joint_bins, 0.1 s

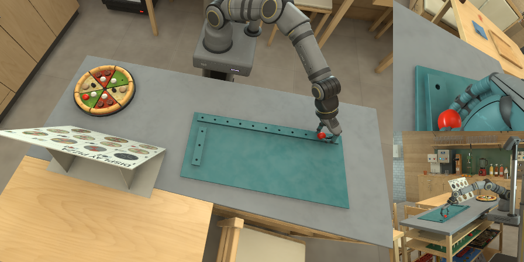R joints -64 55 -28 60 36 34 -19, 463 490 40, 0 0 -100, 65 76 0, 19, tips 13 23 104, 18 56 105, 3 54 105. Torso joints 463. Base. Camera 880 102 763, -40 -11 -91, -24 97 -1

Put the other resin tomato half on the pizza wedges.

129 114 130 146 128 124 119 14 128 128 128 128 128 128 128 128 128 128 128 128 128
